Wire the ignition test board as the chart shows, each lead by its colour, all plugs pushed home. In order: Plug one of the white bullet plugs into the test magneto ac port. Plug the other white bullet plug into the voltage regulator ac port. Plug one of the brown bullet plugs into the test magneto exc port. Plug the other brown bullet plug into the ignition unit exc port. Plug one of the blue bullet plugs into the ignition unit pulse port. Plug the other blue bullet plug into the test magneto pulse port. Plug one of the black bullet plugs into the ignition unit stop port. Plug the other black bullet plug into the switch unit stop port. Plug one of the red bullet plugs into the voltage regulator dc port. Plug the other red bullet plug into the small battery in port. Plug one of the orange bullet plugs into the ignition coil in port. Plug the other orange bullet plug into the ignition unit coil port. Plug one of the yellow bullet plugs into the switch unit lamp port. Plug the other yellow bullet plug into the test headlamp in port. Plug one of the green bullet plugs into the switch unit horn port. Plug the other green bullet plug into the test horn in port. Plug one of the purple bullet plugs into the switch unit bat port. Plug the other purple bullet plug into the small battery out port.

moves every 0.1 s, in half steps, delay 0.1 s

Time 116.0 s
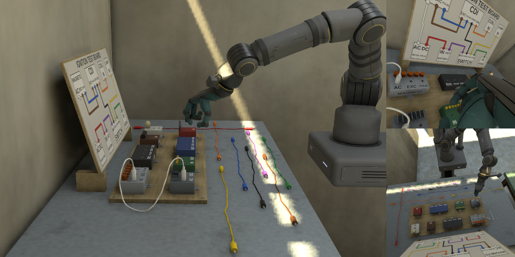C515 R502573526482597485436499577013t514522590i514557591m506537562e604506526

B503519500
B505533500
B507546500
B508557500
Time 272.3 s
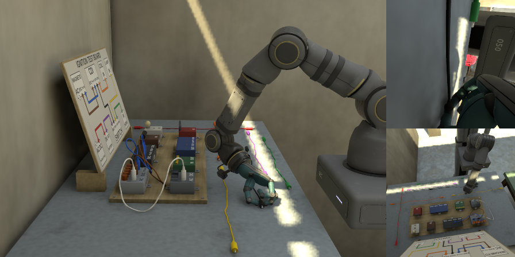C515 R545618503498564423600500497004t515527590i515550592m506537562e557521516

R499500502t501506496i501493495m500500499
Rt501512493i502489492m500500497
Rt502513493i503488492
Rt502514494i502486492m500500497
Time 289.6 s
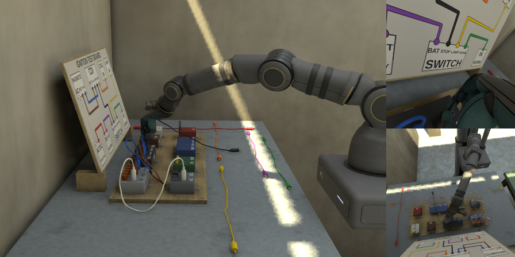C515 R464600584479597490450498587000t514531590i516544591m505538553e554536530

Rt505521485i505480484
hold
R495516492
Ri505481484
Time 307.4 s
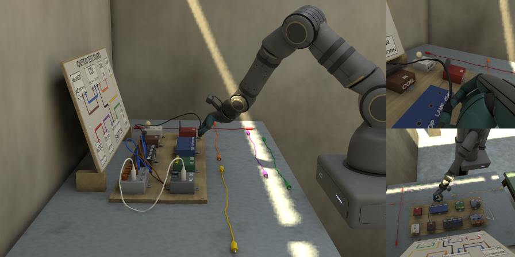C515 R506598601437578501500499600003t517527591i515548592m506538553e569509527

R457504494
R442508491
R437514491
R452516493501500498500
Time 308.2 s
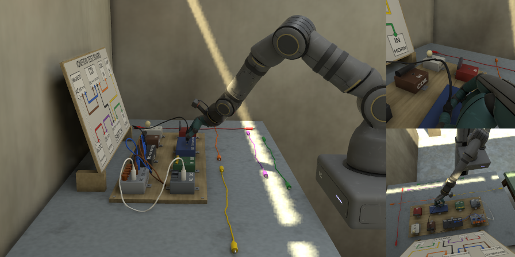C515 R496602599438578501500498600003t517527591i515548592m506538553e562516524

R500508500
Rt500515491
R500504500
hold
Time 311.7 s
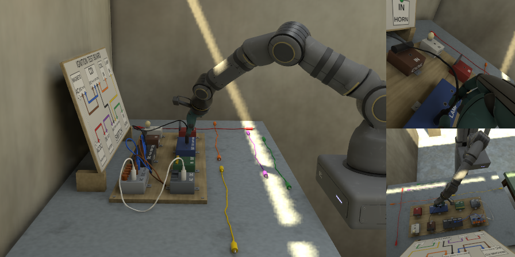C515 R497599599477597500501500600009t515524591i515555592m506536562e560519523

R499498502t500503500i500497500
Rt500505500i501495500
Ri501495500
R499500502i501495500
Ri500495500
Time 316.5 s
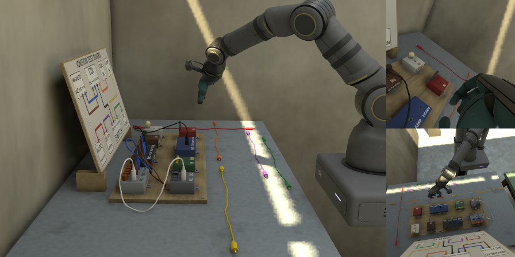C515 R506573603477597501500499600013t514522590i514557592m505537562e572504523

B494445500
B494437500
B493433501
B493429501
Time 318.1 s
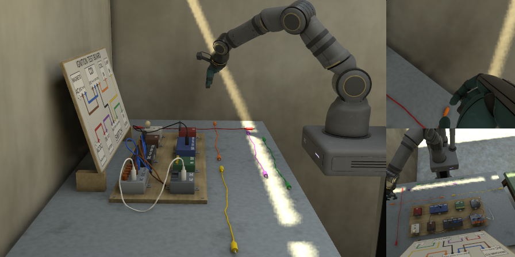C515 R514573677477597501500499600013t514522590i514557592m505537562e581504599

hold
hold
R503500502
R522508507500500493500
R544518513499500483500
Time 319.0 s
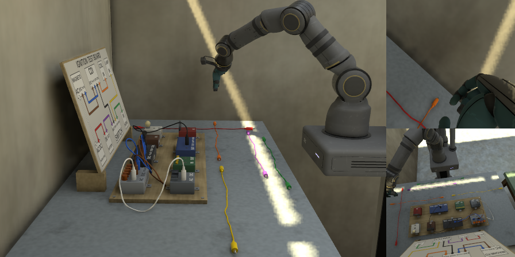C515 R523577680492600501500499600013t514522590i514557592m505537562e581504600

R573534523497502448500
R573536523498502447500
R572538522498500447500
R572540522500500448500
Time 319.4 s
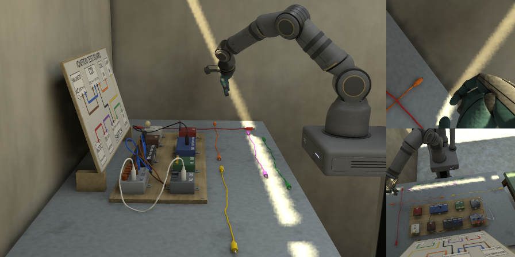C515 R534582683515599500501500600013t514522590i514557592m505537562e577508601

R570544521499500450500
R568548520499502450500
R566554518500502448500
R560560517498502447500
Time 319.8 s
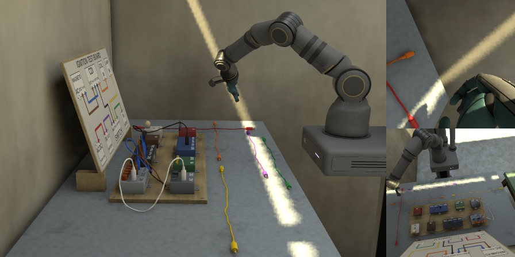C515 R547589687544590499502500600013t514522590i514557592m505537562e573513603

R551568516498500447500
R544576513499500450500
R536584511498500454500
R530586509500500462500
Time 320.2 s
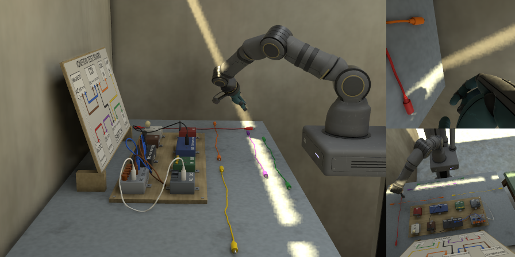C515 R555599689567575499502500600013t514522590i514557592m505537562e567524606

R520574506500500474500
R514556504
R506534502
hold
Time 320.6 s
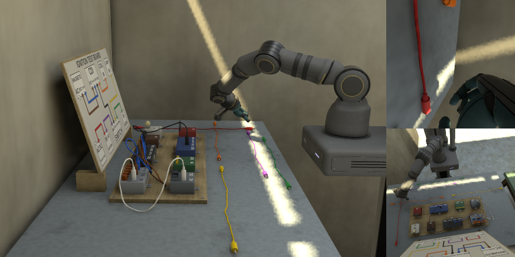C515 R559609690576564498502500600013t514522590i514557592m505537562e563536609

hold
hold
hold
R500510500
R500520500
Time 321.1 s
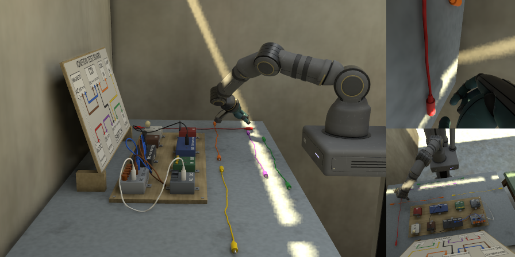C515 R559611690577564498502500600013t514522590i514557592m505537562e563538610

R501528498499500497500
R501530498
R501528498
R500524500
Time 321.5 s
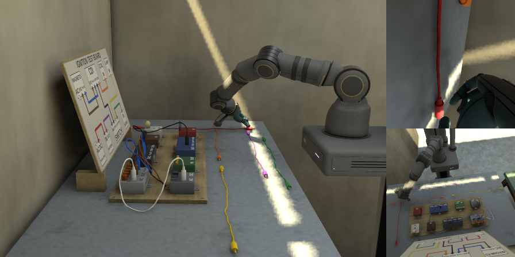C515 R559615690577564498502500600013t514522590i514557592m505537562e562540610

R500518500
R499512502
hold
R500504500
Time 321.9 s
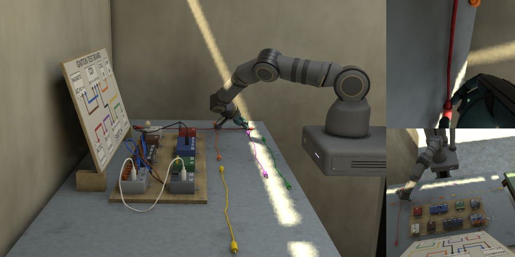C515 R559618690577563498502500600013t514522590i514557592m505537562e562543611

hold
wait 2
Rt500502500i500497500
Rt500505500i500495500
R502498501i500495500
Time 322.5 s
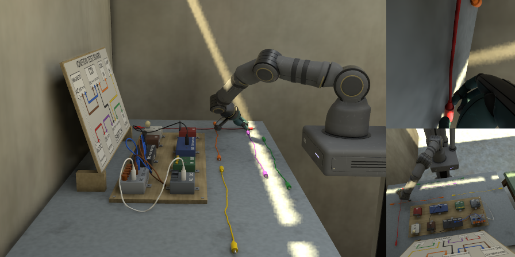C515 R559618690577563498502500600012t514522590i514557592m505537562e562543611

Ri500495500
Ri500495500
Rt500501500i501495500
Rt500502500
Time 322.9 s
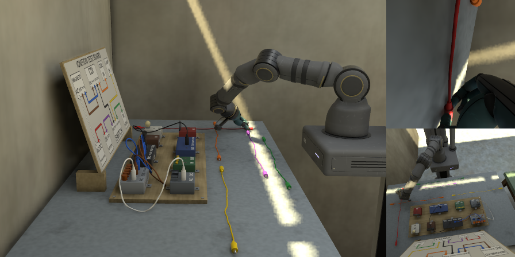C515 R559618690577563498502500600005t514527590i515551592m505537562e562543611

Rt501503498i501495497
Rt501509495i502491494m500500497
Rt502513493i503487491
hold
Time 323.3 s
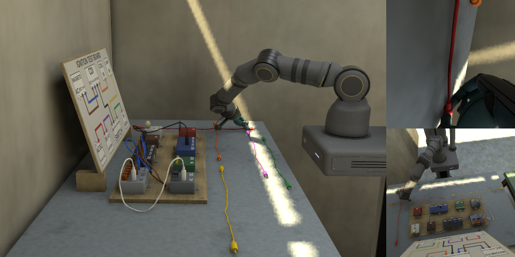C515 R559618690577563498502500600003t515527590i516549592m505537561e562543611

Rt502515492i503485491m500500497
hold
Rm500500497
Rm500500497
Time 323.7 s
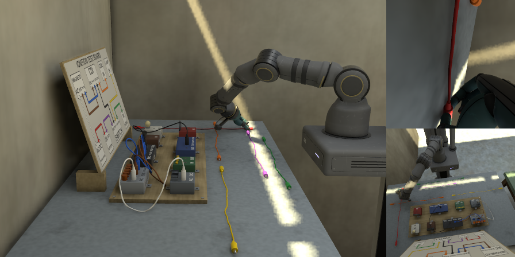C515 R559618690577563498502500600003t515527590i515548592m505537557e562543611

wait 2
R500498500m500501498
R500496500
R500492500
R500488500
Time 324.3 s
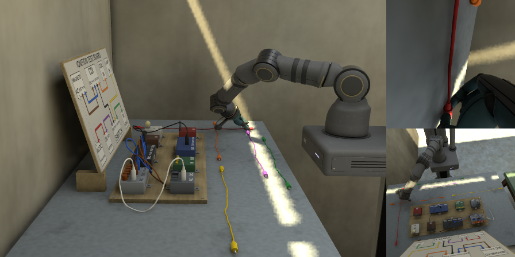C515 R559618690577563498502500600003t515527590i515548592m505538553e562543611

R500482500
R500478500
R500474500
R500474500
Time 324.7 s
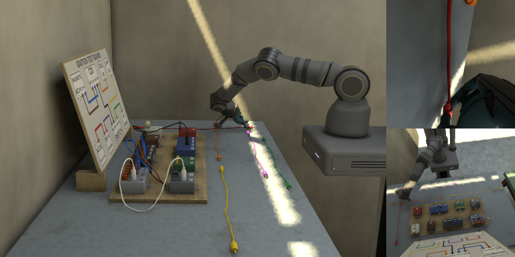C515 R559616690577563498502500600003t515527591i515548592m505538553e562541610

hold
hold
hold
hold
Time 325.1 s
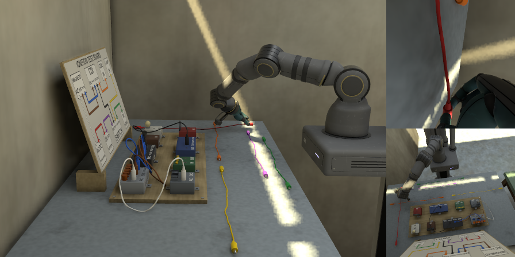C515 R559613690577563498502500600003t515527591i515548592m505538553e562539610

R500498500
hold
R500494500
R500466500
R500434500496498502500
R503394499489496507500
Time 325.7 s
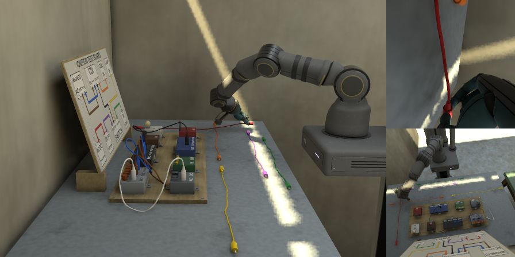C515 R559612690577563498502500600003t515527591i515548592m505538553e563538610

R506368502479494510500
R512352500473492513500
R518346502470492514500
R522344502471490515500
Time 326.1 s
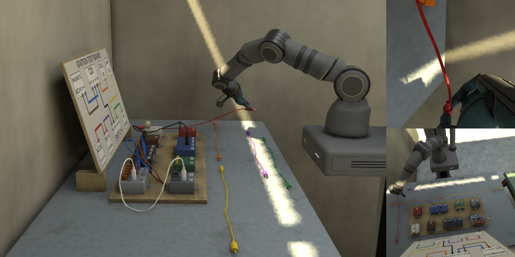C515 R560595690575566495499508600003t515527591i515548592m505538553e567525608

R529344502470490517500
R537346502470490517500
R542348498470488517500
R543356477472488518500
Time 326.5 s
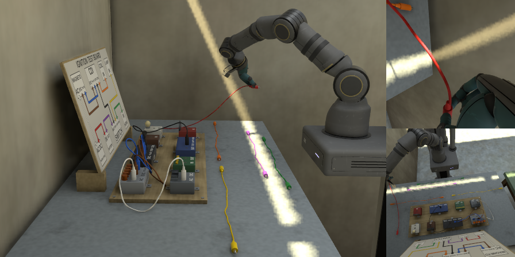C515 R564571690569571488493523597003t515527591i515548592m505538553e578509609

R542368453472486518500
R535396415474488519500
R525428386474486519500
R511466363474486519500
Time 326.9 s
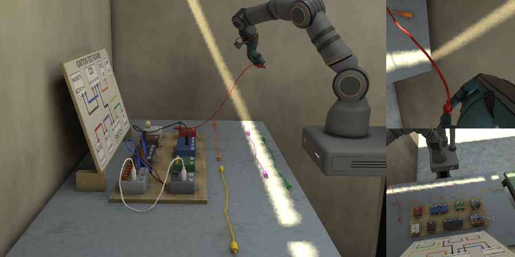C515 R570551685563576482483536592003t515527591i515548592m505538553e591498606

R503492353473486521500
R497512349474486522500
R493522346474486522500
R492528345474486522500
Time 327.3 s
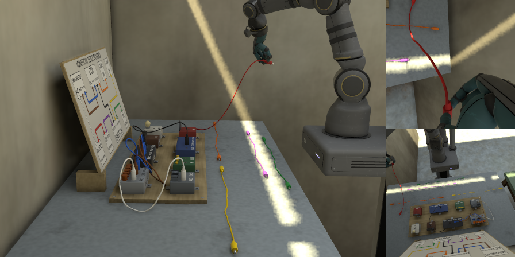C515 R571547664556579477472545585003t515527591i515548592m505538553e607490597

R490530347476486523500
R488530348476486523500
R485530348478486524500
R481530348478486524500
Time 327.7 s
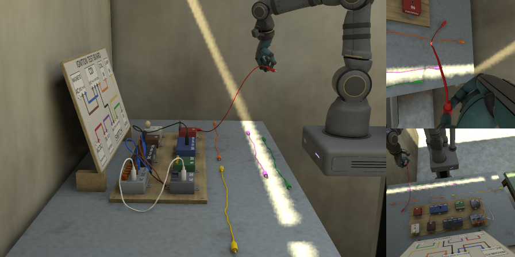C515 R570551643550582472461550577003t515527591i515548592m505538553e624488592

R478530348478486527500
R473528348478486527500
R471528349478486527500
R469528350480486528500
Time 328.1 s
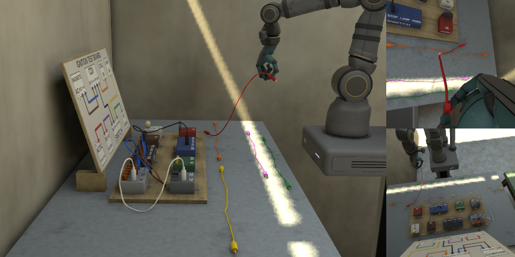C515 R567555620541585466449552568003t515527591i515548592m505538553e636489590

R469530350481488526500
R472528350483488527500
R472528350483490527500
R469530350485490528500
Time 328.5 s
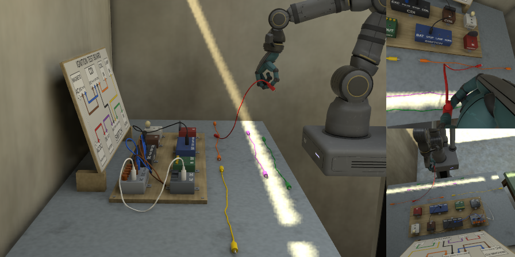C515 R563559598532586461437550559003t515527591i515548592m505538553e643491591

R461532352485490528500
R447534360485490531500
R433536367485492531500
R414538382486492534500
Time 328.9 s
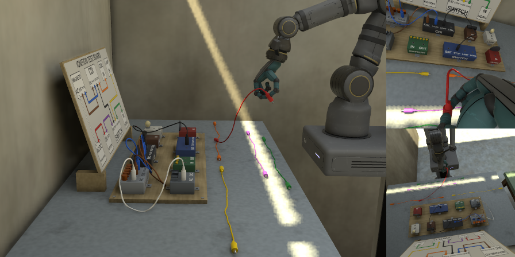C515 R557564573521587456425543550003t515527591i515548592m505538553e643491591

R397542397486494534500
R381542415486494536500
R369544434485496538500
R362544445487498539500
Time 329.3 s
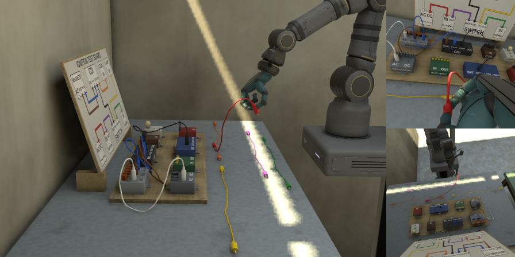C515 R543570556508587451417533544003t515527591i515548592m505538553e631488589

R358546455489500540500
R365546459490504539500
R374546463491506537500
R384554462490508534500
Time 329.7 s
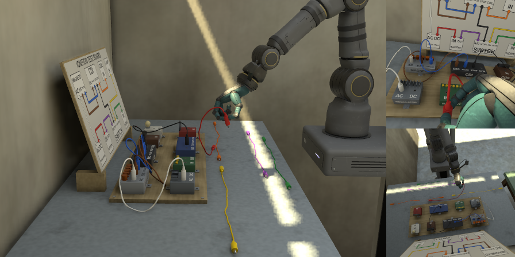C515 R522576548492584447411518542003t515527591i515548592m505538553e611489585

R386564463493510533500
R399578469497512531500
R428594476498514525500e442588352
R458592480500512519500e461584375
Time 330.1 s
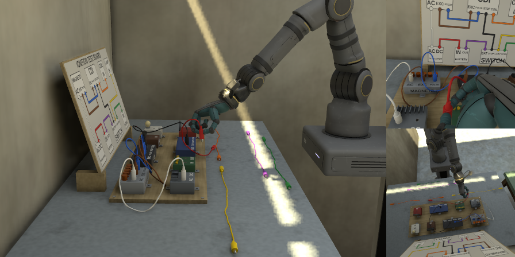C515 R505585542476579444411506546003t515527591i515548592m505538553e597496570

R479576484
R489550488
hold
R498512499
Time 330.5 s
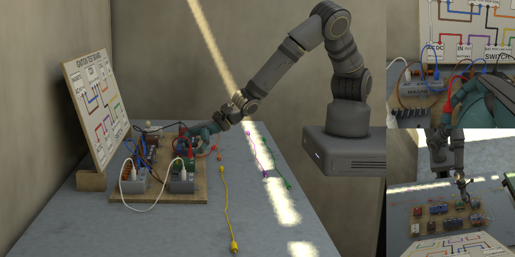C515 R499597539468577445414500550003t515527591i515548592m505538553e592506554

hold
hold
hold
R491500480
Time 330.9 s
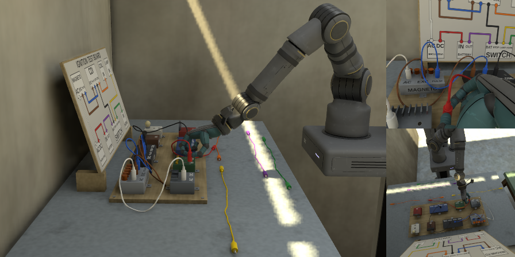C515 R499599539467577445414499550003t515527591i515548592m505538553e591508553

R484502462t500515491
R478504446503500499500
R479508444
R484512459
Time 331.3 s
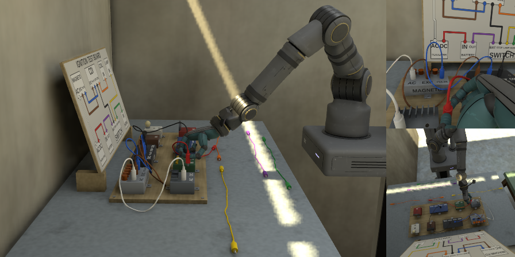C515 R497599535467577445414499551003t514527590i515548592m505538553e591509551

R490516475
R495518490
R498514496t503516492i504484490
R498510499
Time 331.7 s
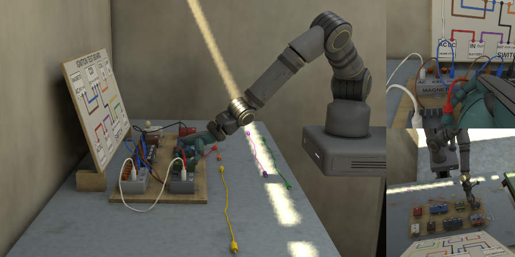C515 R495601529467578446414499551003t514527590i515548592m505538553e591513547

R499506502
R499504502
hold
R499502502
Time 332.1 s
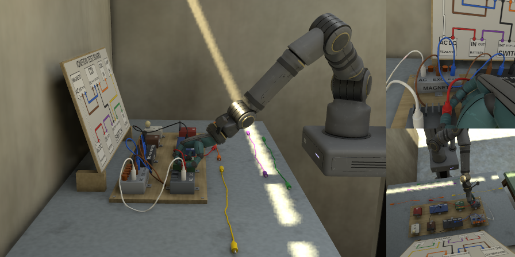C515 R495602529467578446414499551003t515527591i515548592m505538553e590514546

hold
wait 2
Rt502520488i504481486
Rt503521487i505480485
R499502502t503522486
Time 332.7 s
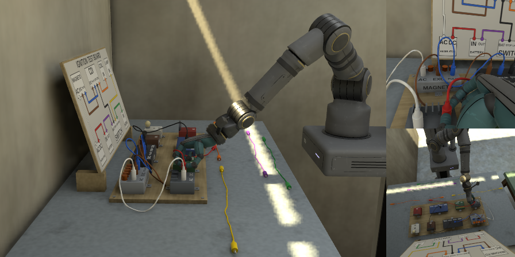C515 R495603529467578446414499551003t515527591i515548592m505538553e590514546

R499504502
R500508500
R500512500
R500512500
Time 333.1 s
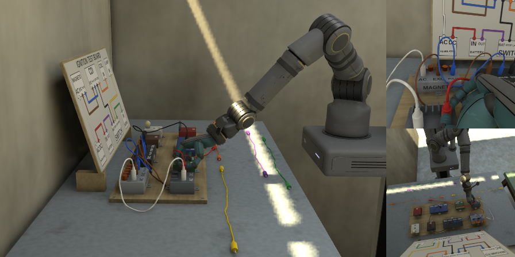C515 R495603529467577446414499551003t515527591i515548593m505538553e590515546

R500512500
R500512500
hold
hold
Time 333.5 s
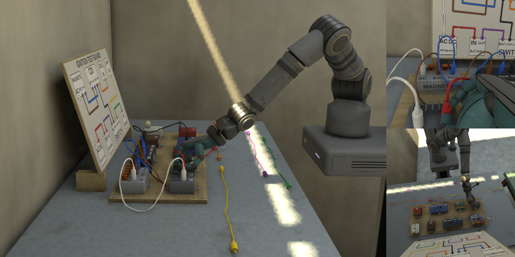C515 R495604529467577446414498551003t515527591i515548593m505538553e590515546

hold
hold
hold
R500508500
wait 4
R500508500
R500510500
hold
